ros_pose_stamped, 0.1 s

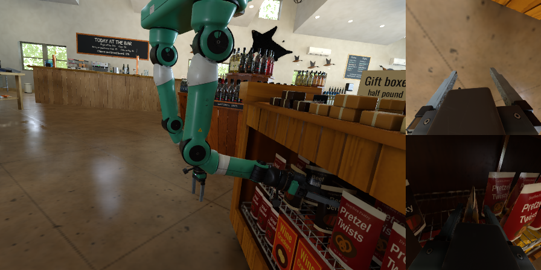R 360 -422 580, 70 -69 -21, -70 -71 -1, 50. L 229 199 302, 0 0 -100, 0 -100 0, 80. Base. Camera -336 -758 896, 50 84 -22, 87 -49 9
right_pose: {position: {x: 0.3603, y: -0.4222, z: 0.5802}, orientation: {x: 0.717, y: -0.297, z: 0.584, w: 0.238}}
right_gripper: {position: 0.0503}
left_pose: {position: {x: 0.2294, y: 0.1994, z: 0.3020}, orientation: {x: 1.000, y: 0.000, z: 0.000, w: 0.000}}
left_gripper: {position: 0.0800}
base: {forward: 0.0000, left: 0.0000, turn_left: 0.000}

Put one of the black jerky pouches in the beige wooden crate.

right_pose: {position: {x: 0.3644, y: -0.4262, z: 0.5797}, orientation: {x: 0.718, y: -0.296, z: 0.583, w: 0.240}}
right_gripper: {position: 0.0488}
left_pose: {position: {x: 0.2293, y: 0.1998, z: 0.3021}, orientation: {x: 1.000, y: 0.000, z: 0.000, w: 0.000}}
base: {forward: -0.0001, left: 0.0001, turn_left: 0.000}
